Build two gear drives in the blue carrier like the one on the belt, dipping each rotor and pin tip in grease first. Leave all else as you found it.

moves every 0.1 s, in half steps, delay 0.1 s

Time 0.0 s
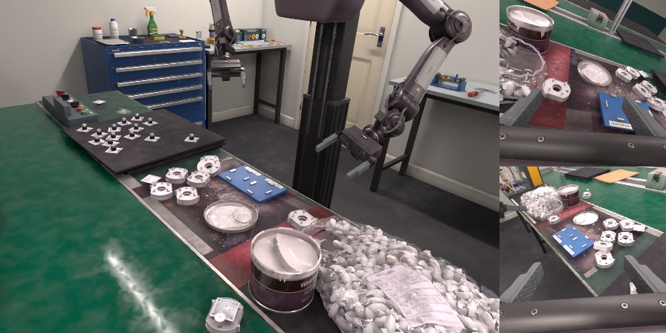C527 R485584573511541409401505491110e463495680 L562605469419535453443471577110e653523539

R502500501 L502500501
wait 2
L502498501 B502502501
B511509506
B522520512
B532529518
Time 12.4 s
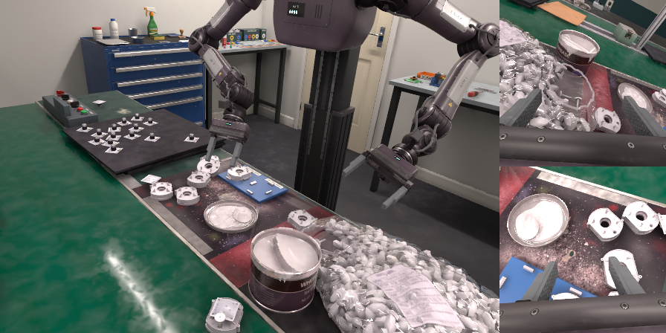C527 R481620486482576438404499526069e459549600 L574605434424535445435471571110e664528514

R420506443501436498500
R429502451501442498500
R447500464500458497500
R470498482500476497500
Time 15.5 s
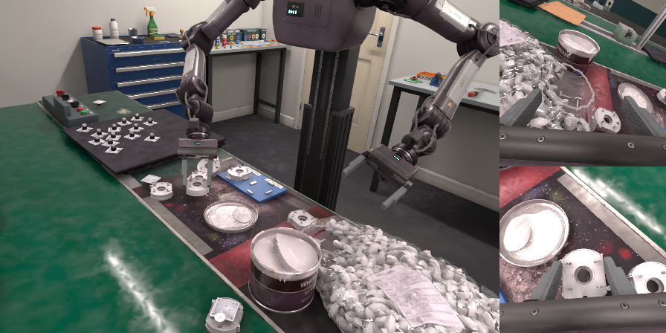C527 R476627469497577436400499504057e461553587 L573605434424535445436471571110e664528514

R606492531500568500500
R601494533500566500500
R601494533500564500500
R599496533502562501500
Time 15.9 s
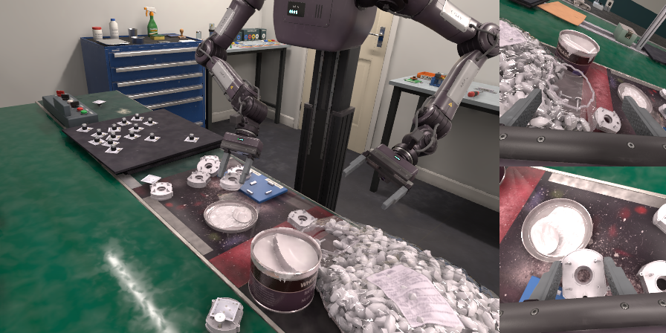C527 R499625476467577445415500552057e473560576 L574605434424535445435471571110e664528514

R574504528502548501500
R542516516499530502500
R517516507499514502500
R506506505
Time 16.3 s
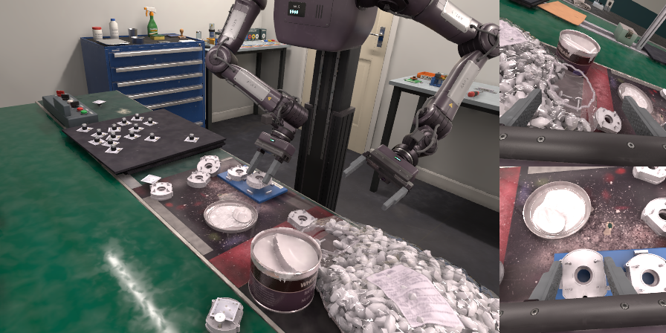C527 R513627481452577458435500576057e482560561 L574606434424535445436471571110e664528514

hold
hold
R500510500
R500520500500498500500
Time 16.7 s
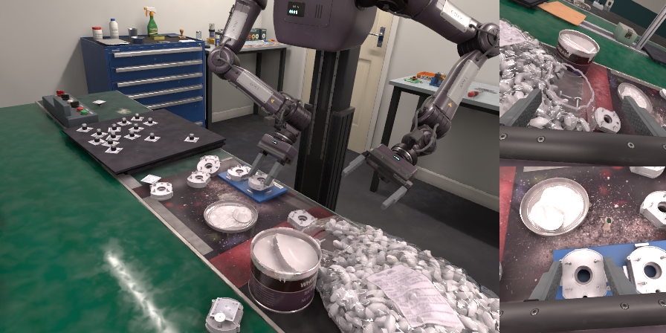C527 R514629481451577458435500576057e483561561 L573606434424535445435471571110e664528514

R500518500
R499512502
hold
hold
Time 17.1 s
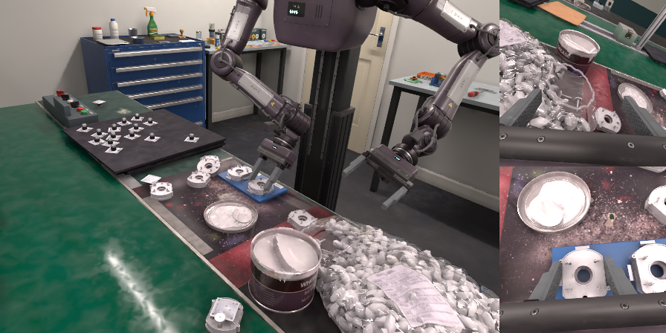C527 R514632481452577458434500576057e485562562 L573605434424535445435471571110e664528514

hold
R499502502500500500515
hold
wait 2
R500498503
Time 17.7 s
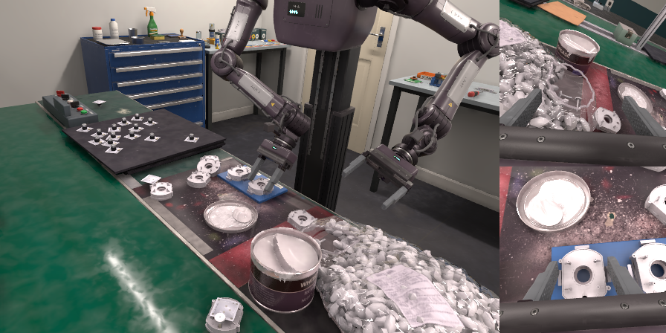C527 R514632481452577458435500576072e485562562 L573606434424535445435471571110e664528514

hold
hold
hold
R502474504 L476496497500502497500
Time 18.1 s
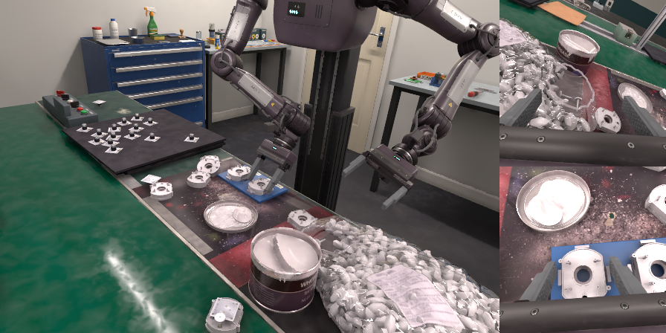C527 R514632481452577458434500576072e485562562 L573605434424535445436471571110e664528514

R504450511500500500470 L448492489499504492500
R496442531 L419490483498508487500
R481444555500498500500 L399490478498510485500
R448464571 L391490476499512483500
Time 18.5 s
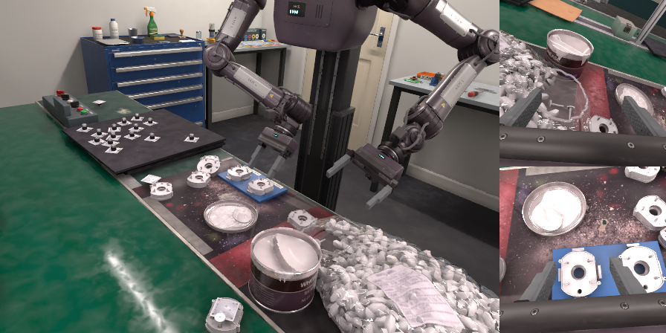C527 R513620487452577457434500575060e474555558 L557604430425541449437477574110e660534505

R417484579 L388494479499512483500
R403494580500498500500e425468570 L388498479498512485500
R403494580e435472592 L391502479498512485500
R406494580e445470614 L392504477497512482500e417558449
